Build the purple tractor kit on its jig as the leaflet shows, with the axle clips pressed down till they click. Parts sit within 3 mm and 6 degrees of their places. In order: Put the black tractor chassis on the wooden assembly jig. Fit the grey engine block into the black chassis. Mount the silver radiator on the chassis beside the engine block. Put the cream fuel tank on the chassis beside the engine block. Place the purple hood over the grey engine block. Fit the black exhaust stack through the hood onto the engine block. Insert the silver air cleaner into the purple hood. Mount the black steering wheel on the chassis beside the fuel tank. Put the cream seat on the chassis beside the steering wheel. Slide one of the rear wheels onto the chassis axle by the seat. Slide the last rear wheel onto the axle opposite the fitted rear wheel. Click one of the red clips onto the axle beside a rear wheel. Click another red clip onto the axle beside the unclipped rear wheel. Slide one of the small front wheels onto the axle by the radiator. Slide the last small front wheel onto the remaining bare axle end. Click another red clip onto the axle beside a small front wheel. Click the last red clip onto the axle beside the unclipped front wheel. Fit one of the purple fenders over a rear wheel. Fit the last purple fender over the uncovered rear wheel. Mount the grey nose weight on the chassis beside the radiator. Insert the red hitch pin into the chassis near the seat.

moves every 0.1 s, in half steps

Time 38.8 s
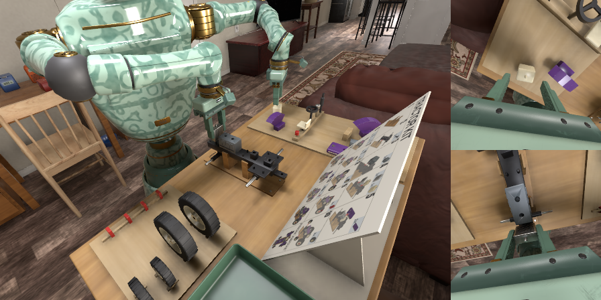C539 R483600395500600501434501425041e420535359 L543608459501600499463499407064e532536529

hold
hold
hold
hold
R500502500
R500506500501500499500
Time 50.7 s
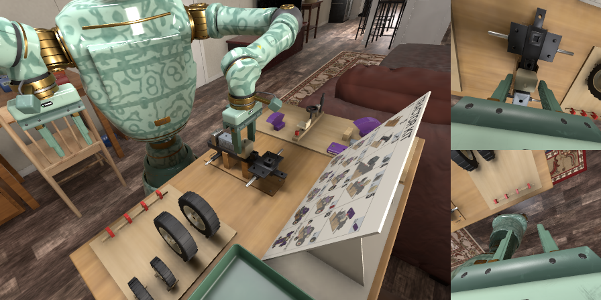C539 R407573350500600500422500437047e334520349 L504598376500600499435500424053e541535437

L525432507
L548440510
L574480515500500500500
L593516520
L600534522
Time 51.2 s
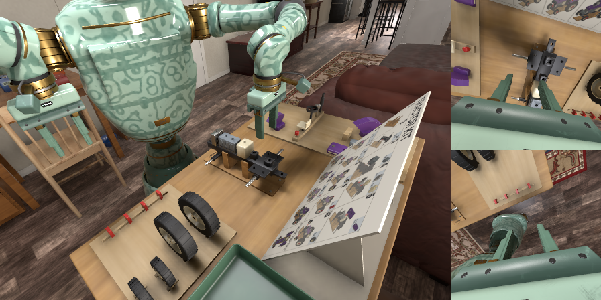C539 R407573350500600500422500437047e334520349 L522592379500600499435499424053e546532447

L600536522500500500503
L597538522
L595538523499500499503
L597538525
L598536526501500499505
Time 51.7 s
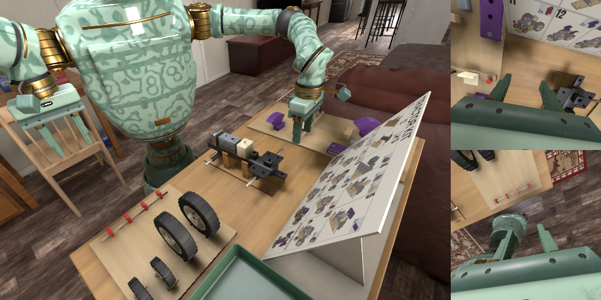C539 R407573350500600500422500437047e334520349 L549603385500600499434499425064e550539457

L597538525
L594538525499500499505e501514513
L592536526
L583530524499500499503
L562524519
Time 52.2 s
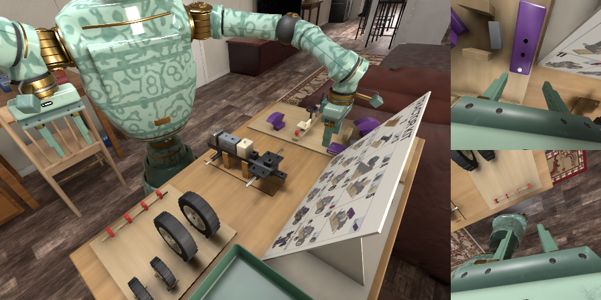C539 R407573350500600500422500437047e334520349 L573612392499600499434499425072e550544460

L539516510
L517506503
hold
hold
hold
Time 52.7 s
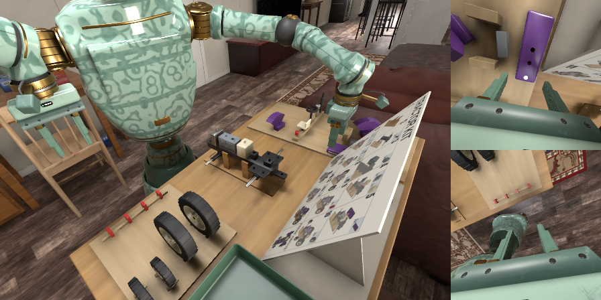C539 R407573350500600500422500437047e334520349 L577614393500600499434499425072e549545459

L500514500501500499500
L500530500501500499496
L497538500
L497538500500500500488
L499528501
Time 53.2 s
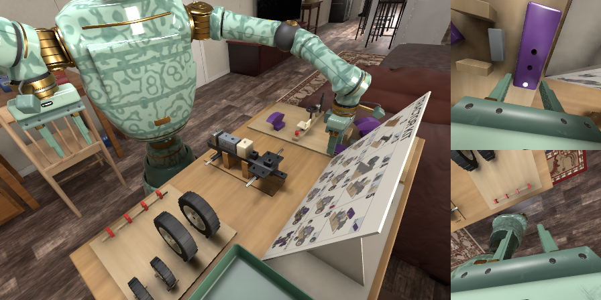C539 R407573350500600500422500437047e334520349 L577621393500600500434500425058e548549457

L499516501
L500504500500500500500
hold
hold
L499500501500500500460
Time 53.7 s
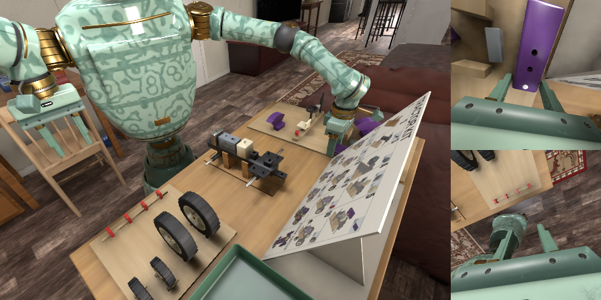C539 R407573350500600500422500437047e334520349 L577624393500600500434500425058e548550457

L499500501500500500460
L500500500500500500460
L500498500500500500490
L500498500500500500490
L500498500500500500490
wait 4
L497476503
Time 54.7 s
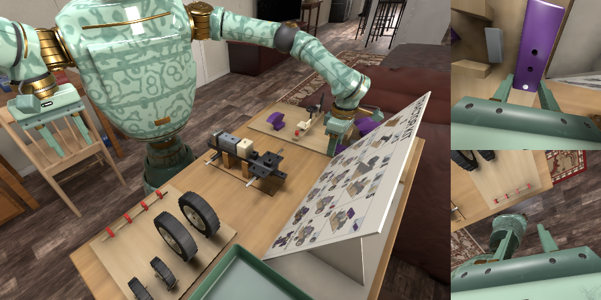C539 R407573350500600500422500437047e334520349 L577624393500600500434500425050e548550456

L493452510
L476438530
L457438551e520460577
L442444564e515462587
L431456567e507472584
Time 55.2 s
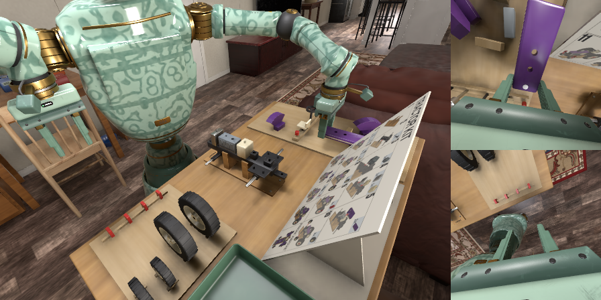C539 R407573350500600500422500437047e334520349 L569610402501600500434501425050e552542472

L417460552e502478567
L405464533e500482541
L399468512
L398470496
L396472485
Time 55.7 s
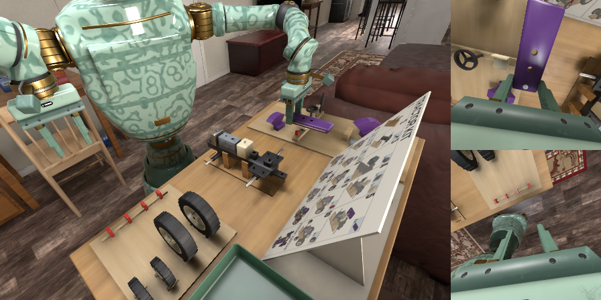C539 R407573350500600500422500437047e334520349 L544601410501600500434501425050e552537481

L396474476499500501500
L398476472
L398478469
L399478468
L398478469e489480420
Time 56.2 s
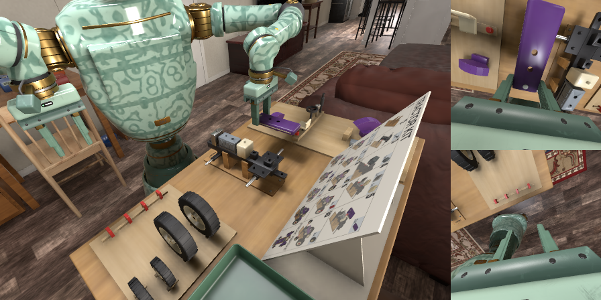C539 R407573350500600500422500437047e334520349 L516595403500600500434500425050e551536465

L398476469
L401476470
L405478471
L412482473
L433494481
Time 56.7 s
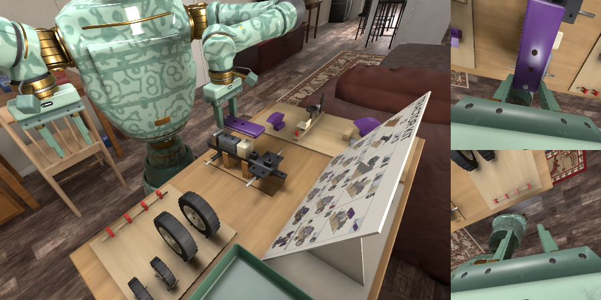C539 R407573350500600500422500437047e334520349 L490590395500600500434500425050e544530442

L459506489
L482508495
hold
hold
hold
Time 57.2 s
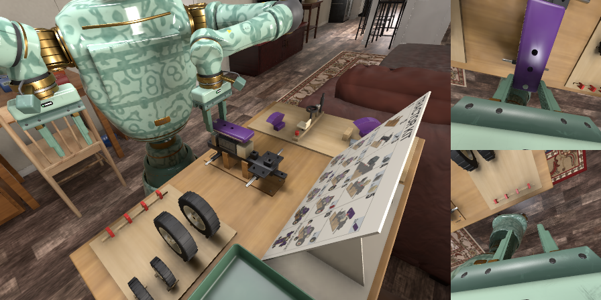C539 R407573350500600500422500437047e334520349 L484592393500600500434500425050e541530437

L500500500
L501504501
L500506503499500499500
L499508501
L499508501
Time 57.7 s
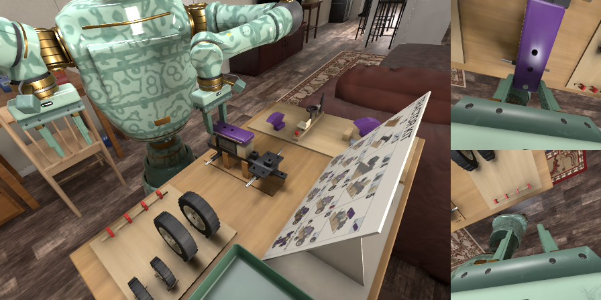C539 R407573350500600500422500437047e334520349 L484594393500600500434500425050e541532437

L500508500499500499500
L501508501
L501508501
L499506501
hold
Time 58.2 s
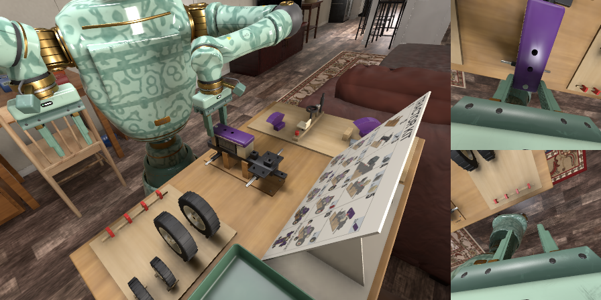C539 R407573350500600500422500437047e334520349 L484596393501600500434500425050e541533437

L500498500
hold
hold
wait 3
L499500501500500500511
hold
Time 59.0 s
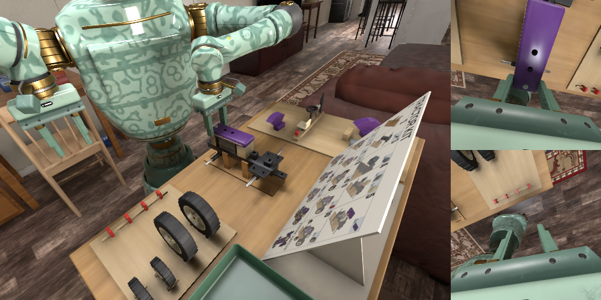C539 R407573350500600500422500437047e334520349 L484596393500600500434500425058e541533437

hold
hold
L501486501
L503466503
L521458513500500500497
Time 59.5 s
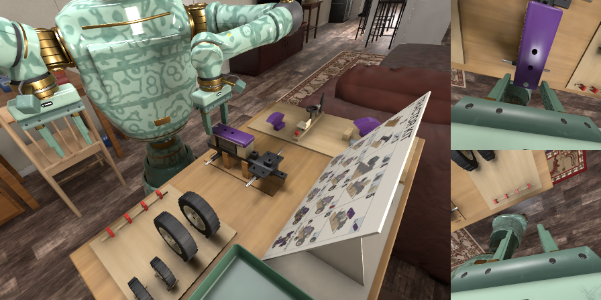C539 R407573350500600500422500437047e334520349 L484592393500600500434500425061e541531437

L550466530
L573480544500500500494
L585496550
L589506551500500500491
L590510553
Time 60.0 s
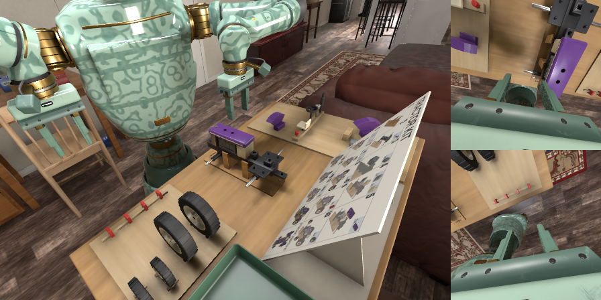C539 R407573350500600500422500437047e334520349 L501588403500600499434499425060e550530460

L589510554501500499497
L589508554
L590508553501500499497
L590508553
L589508551499500499497
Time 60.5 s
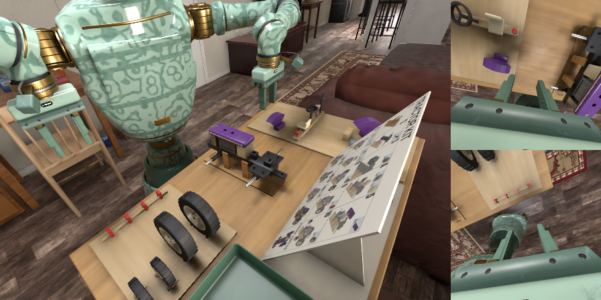C539 R407573350500600500422501437047e334520349 L528591418500600499434499425045e552534487

L589508551
L589508551501500499496
L587508553
L589508551501500499497
L589508551
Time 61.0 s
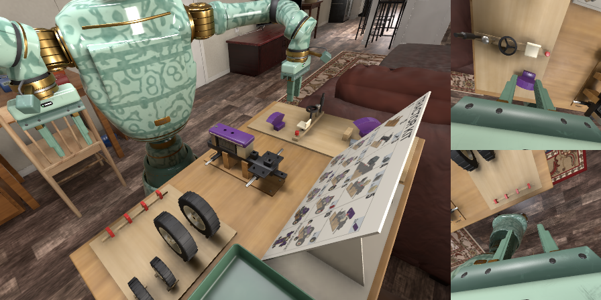C539 R407573350500600500422500437047e334520349 L553593432500600499434500425035e547534505

L590508553499500499497
L589508551
L586506551501500499497
L583506548501500499500
L571506541
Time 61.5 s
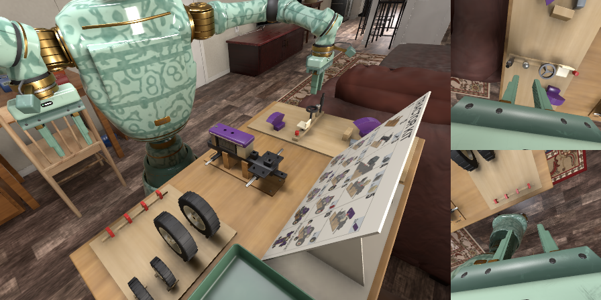C539 R407573350500600500422500437047e334520349 L577596446500600499434499425029e545534511

L554504532
L532502520
hold
L503500500
hold
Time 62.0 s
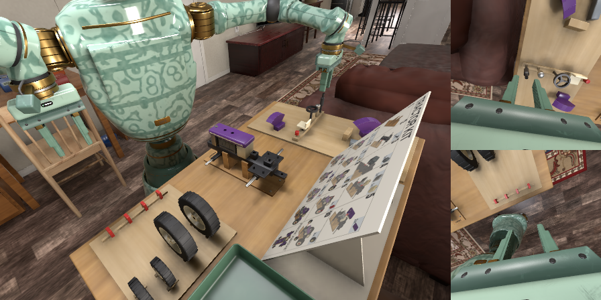C539 R407573350500600500422500437047e334520349 L585596451500600499434500425029e545534511

hold
hold
L497520500
L497542497
L499552499
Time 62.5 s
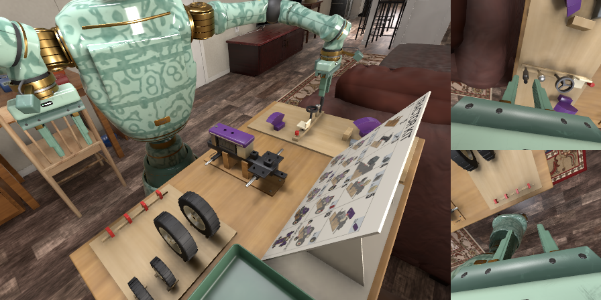C539 R407573350500600500422500437047e334520349 L585603450500600500434500425029e545534510

L500552500500498500493
L499542501
L499528501499500499500
L499512501
hold
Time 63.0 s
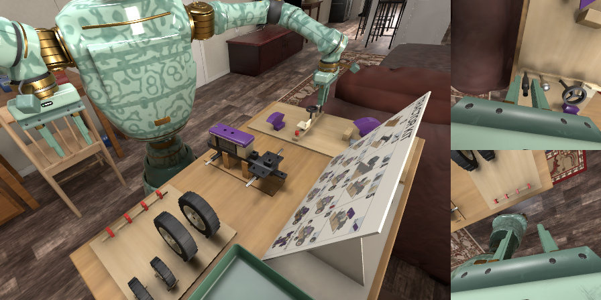C539 R407573350500600500422500437047e334520349 L585611450501600499434500425022e546536508

hold
L500500500500500500478
hold
hold
hold
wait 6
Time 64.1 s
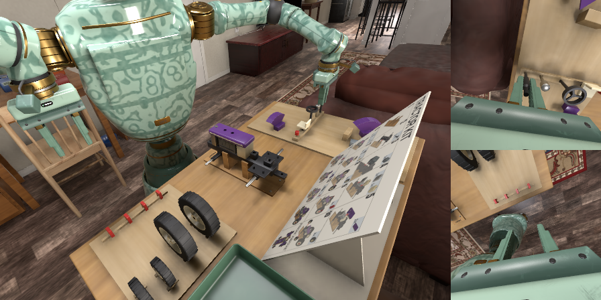C539 R407573350500600500422500437047e334520349 L585611450501600499434500425012e546536508

L500480500
L499456499
L494440497
L488434492
L475434482
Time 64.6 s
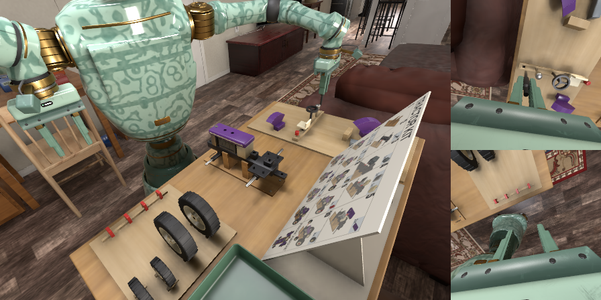C539 R407573350500600500422500437047e334520349 L583597449501600499434500425012e545534510

L459440470
L438454457
L423468449
L414478443
L412482440
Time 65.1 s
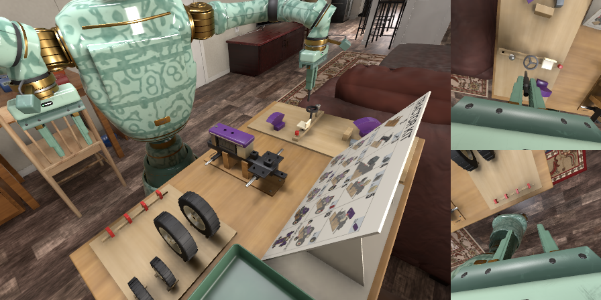C539 R407573350500600500422500437047e334520349 L564587436501600499434500425012e546533508

L412484440
L412484440
L410484439
L412484440e518496437
L412484443e515492428
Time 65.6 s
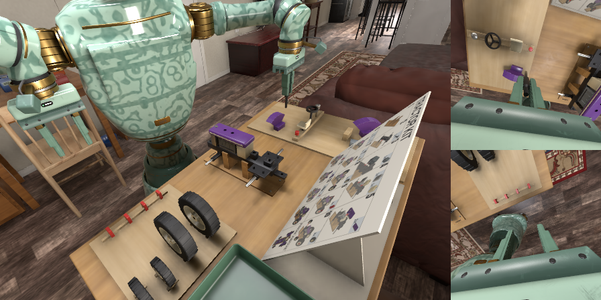C539 R407573350500600500422500437047e334520349 L540583420501600499434500425012e551534493

L412484443e513492423
L410486442
L412484443
L413484444
L412484443
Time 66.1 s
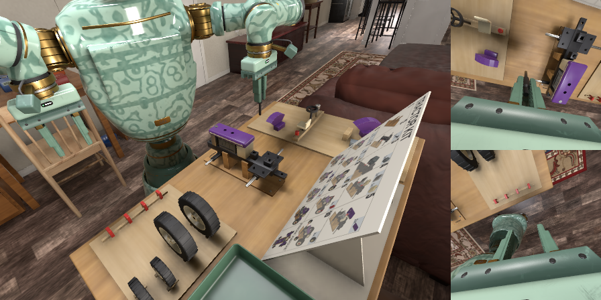C539 R407573350500600500422500437047e334520349 L516579404501600500434500425012e552531469

L412484443
L412486443
L414486446
L421488450
L441500462
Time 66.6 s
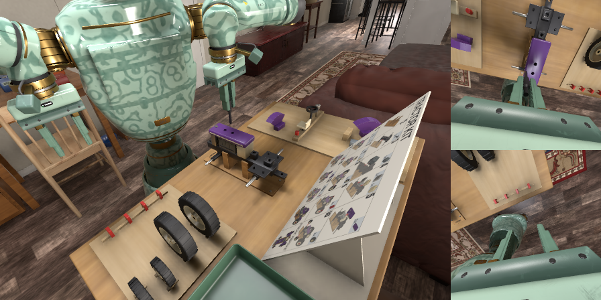C539 R407573350500600500422500437047e334520349 L493576390501600500434501425012e544526443

L465510478
L486508491
L496504498
hold
hold
hold
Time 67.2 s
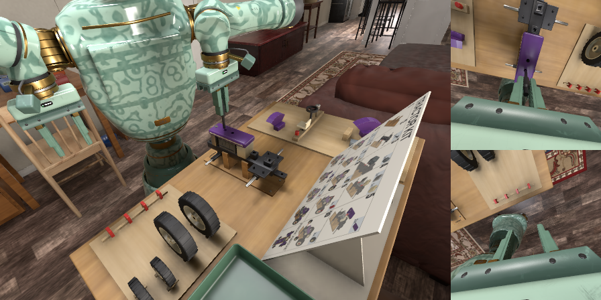C539 R407573350500600500422500437047e334520349 L490578388500600499434500425012e542527438

L501502501
L501506501
L499510501
L499510501
L500508500
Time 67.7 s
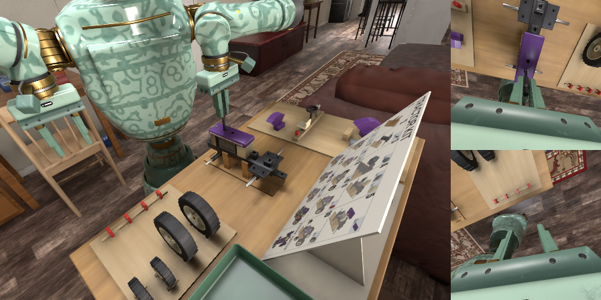C539 R407573350500600500422500437047e334520349 L490579388500600499434500425012e542528438

L501508501499500501500
L500510503
L499510501
L500508500
L500508500
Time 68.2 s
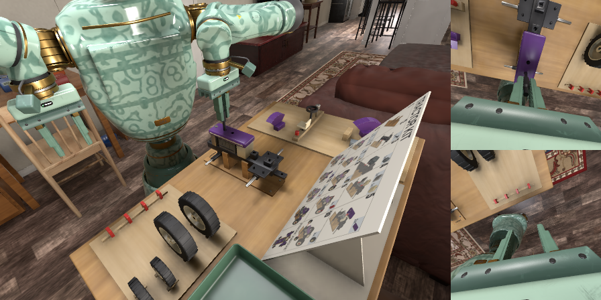C539 R407573350500600500422500437047e334520349 L490582388500600499434499425012e542531438

L499510501
L499510501
L500508500
L500508500
L499508501
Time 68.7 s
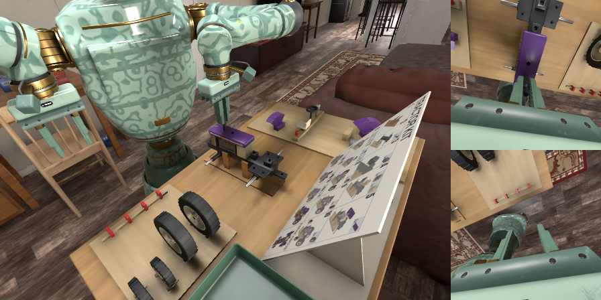C539 R407573350500600500422500437047e334520349 L490585388500600499434499425012e542532438

L500508503
L500510503
L500510500
L500508500
L499508501
